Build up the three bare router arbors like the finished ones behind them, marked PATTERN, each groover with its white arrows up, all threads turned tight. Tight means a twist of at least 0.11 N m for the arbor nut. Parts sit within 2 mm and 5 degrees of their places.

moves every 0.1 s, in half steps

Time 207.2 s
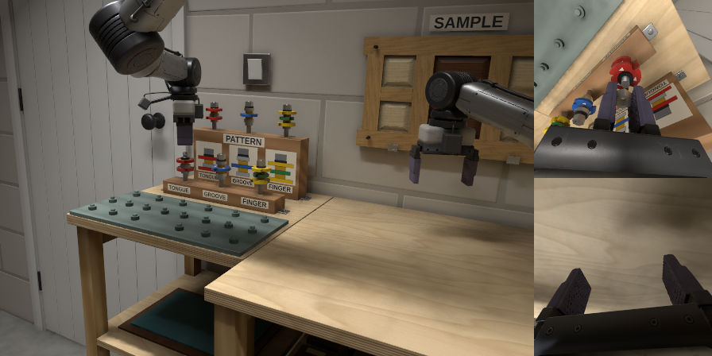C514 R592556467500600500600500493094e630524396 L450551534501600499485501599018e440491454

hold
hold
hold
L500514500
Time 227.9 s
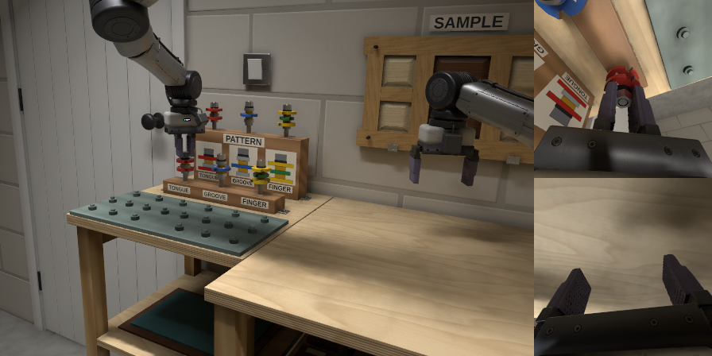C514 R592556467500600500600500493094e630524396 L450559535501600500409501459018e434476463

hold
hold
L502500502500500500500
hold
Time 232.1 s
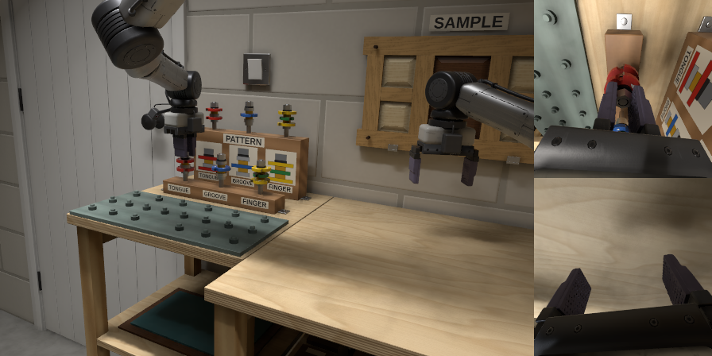C514 R592556467500600500600500493094e630524396 L450559535500600500568500573018e440488458

L500500500500612500500
L500500500500612500500
L500500500500612500500
L500500500500610500500
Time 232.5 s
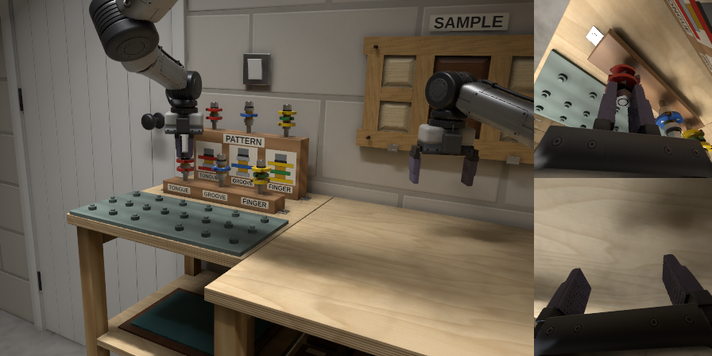C514 R592556467500600500600500493094e630524396 L450559535500600500600500509018e438485459

L500500500500612500500e490480508
L500500500500612500500
L500500500500612500500
L500500500500610500500
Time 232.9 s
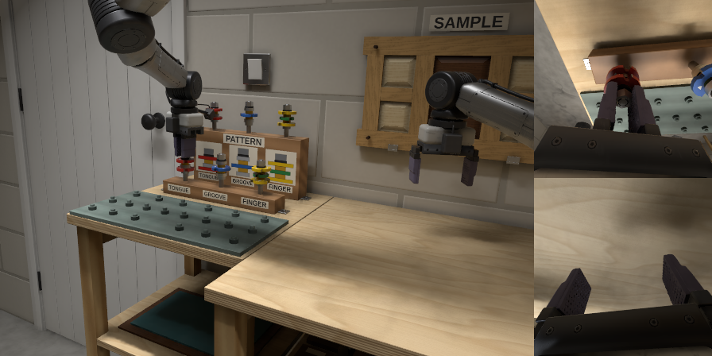C514 R592556467500600500600500493094e630524396 L450559535500600500565500424018e436481461

L500500500500610500500
L500500500500612500500
L500500500500612500500
L500500500500612500500
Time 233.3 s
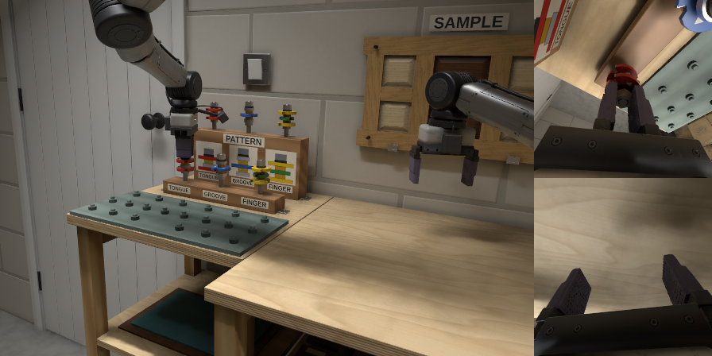C514 R592556467500600500600500493094e630524396 L450559535500600500488500401018e435479462

L500500500500612500500
L500500500500612500500
L500500500500612500500
L500500500500604500510
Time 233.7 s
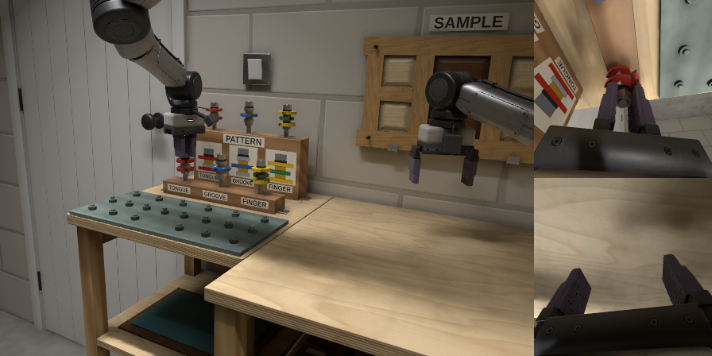C514 R592556467500600500600500493094e630524396 L450559535500600500424500435018e435477463

L500500500500564500500
L500500500500524500500
hold
hold
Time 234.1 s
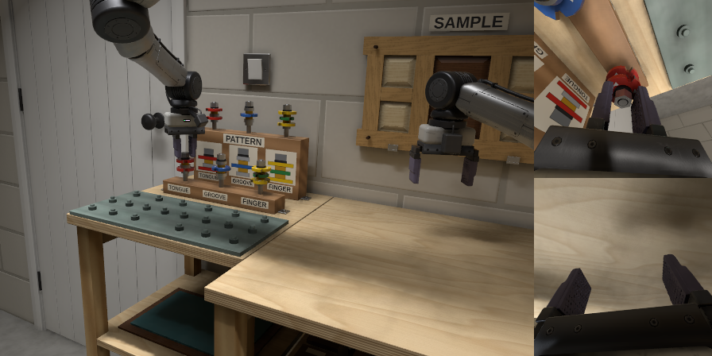C514 R592556467500600500600500493094e630524396 L450559535500600500409500459028e435477463

hold
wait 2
L500500500500452500500e500498502
L500500500500406500500
L500500500500390500500
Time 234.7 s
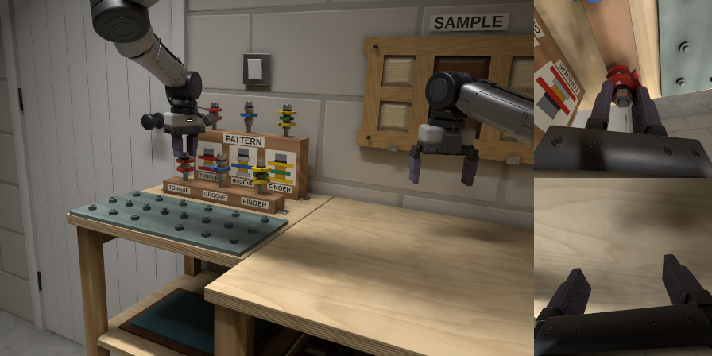C514 R592556467500600500600500493094e630524396 L450559535500600500428500431028e435477463

L500500498500390500500
L500500500500388500500
L500500500500388500500
L500500500500388500500
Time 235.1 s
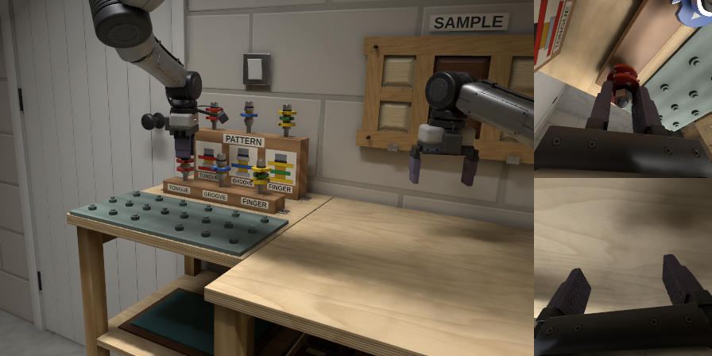C514 R592556467500600500600500493094e630524396 L450559535500600500503500400028e435479462

L500500500500388500500
L500500500500390500500
L500500500500390500500e504508498
L500500500500388500500
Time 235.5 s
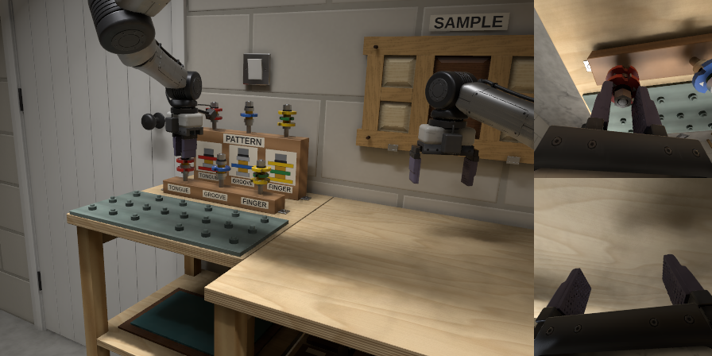C514 R592556467500600500600500493094e630524396 L450559535500600500576500435028e436482460

L500500502500388500500
L500502500500390500500
L500500498500390500500
L500500500500388500500
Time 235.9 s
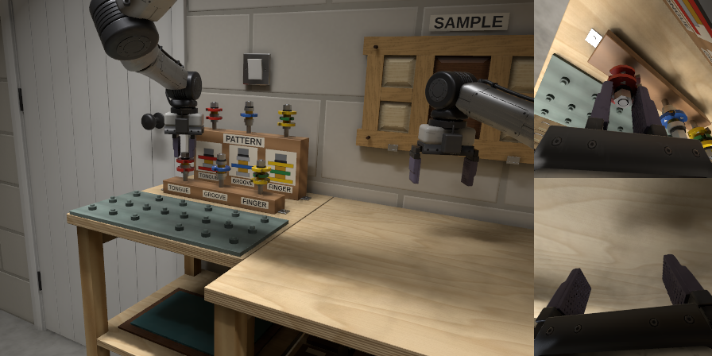C514 R592556467500600500600500493094e630524396 L450559535500600500599500513028e438485459

L500500500500388500500
L500500500500388500500e506512494
L500500500500388500500
L500500500500390500500
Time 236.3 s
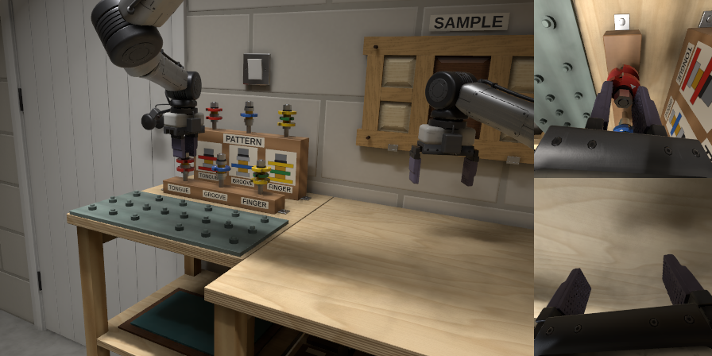C514 R592556467500600500600500493094e630524396 L450559535500600500564500577028e440488458

L500500500500398500500
L500500500500436500500
L500500500500476500500
hold
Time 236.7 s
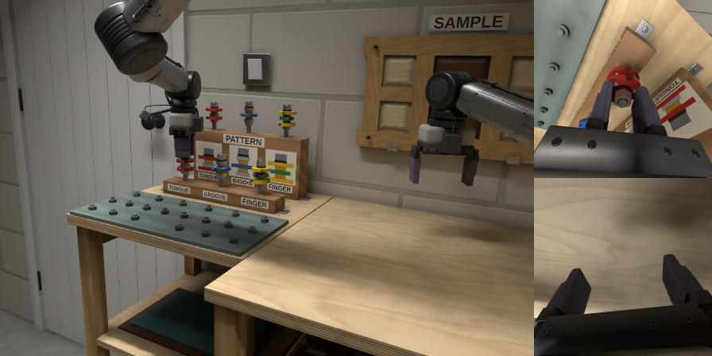C514 R592556467500600500600500493094e630524396 L450559535500600500510500600028e442491457

L500500500500500500483
hold
L500500500
hold
hold
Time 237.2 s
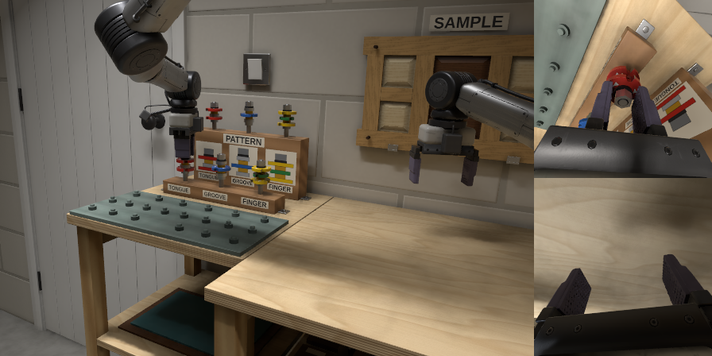C514 R592556467500600500600500493094e630524396 L450559535500600500510500600028e442491457

hold
hold
hold
L500500500500508500500
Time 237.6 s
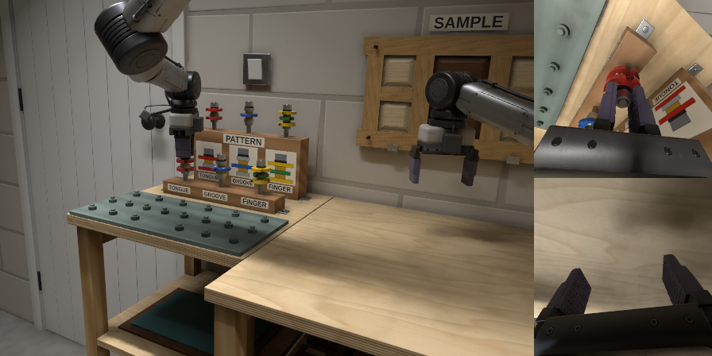C514 R592556467500600500600500493094e630524396 L450559535500600500510500599018e442491457

L500500500500548500500
L500500500500588500500
L500500500500608500500
L500500500500612500500
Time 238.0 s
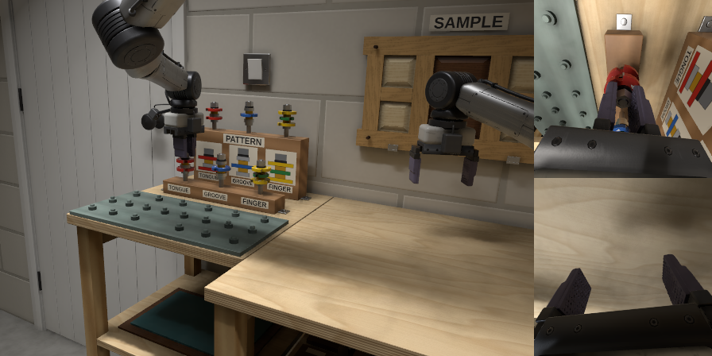C514 R592556467500600500600500493094e630524396 L450559535500600500569500573018e440488458

L500500500500612500500
L500500500500610500500e488478509
L500500500500610500500
L500500500500612500500
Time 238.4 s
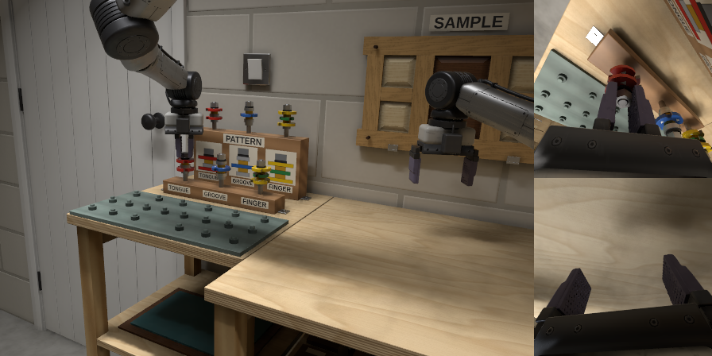C514 R592556467500600500600500493094e630524396 L450559535500600500600500498018e438484460

L500500500500612500500
L500500500500612500500
L500500500500612500500
L500500500500610500500
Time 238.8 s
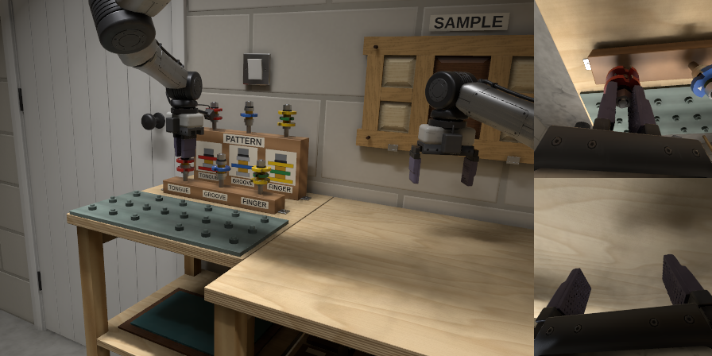C514 R592556467500600500600500493094e630524396 L450560535500600500566500424018e436482461

L500500500500612500500
L498500500500612500500
L498500500500612500500
L498500500500610500500
